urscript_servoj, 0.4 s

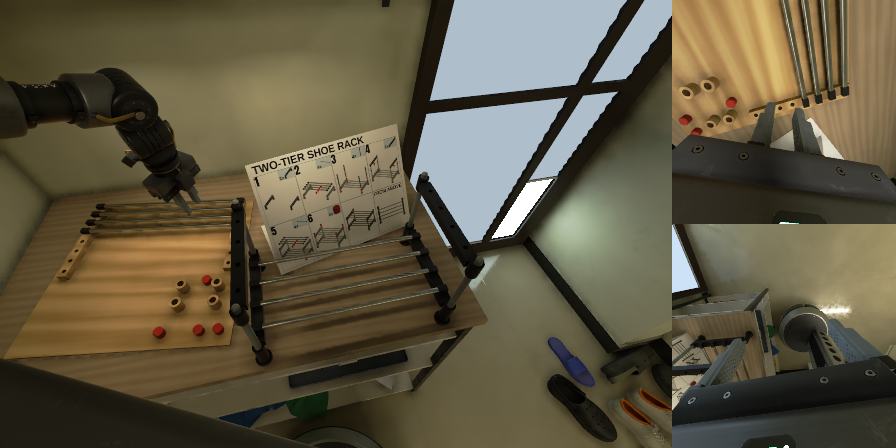R joints 151 59 -133 126 -84 29 -155, 382 -420 394, 0 0 -100, -84 -54 0, 110. L joints 103 53 -124 83 -63 8 18, 558 485 174, 9 0 -100, 97 -22 9, 24. Torso joints 843. Head 13 49. Camera 126 17 705, 64 14 -76, 22 -98 0
servoj([2.6314, 1.0317, -2.3136, 2.2013, -1.4707, 0.5139, -2.7093]) # right
rq_move(0) # right
servoj([1.7975, 0.9175, -2.1593, 1.4493, -1.1027, 0.1440, 0.3217]) # left
rq_move(199) # left
set_torso([0.843])
set_head([0.2213, 0.8613])

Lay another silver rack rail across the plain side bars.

servoj([2.6307, 1.0307, -2.3136, 2.2008, -1.4705, 0.5137, -2.7092]) # right
servoj([1.6275, 0.9720, -2.1403, 1.1950, -0.9671, 0.1612, 0.3572]) # left
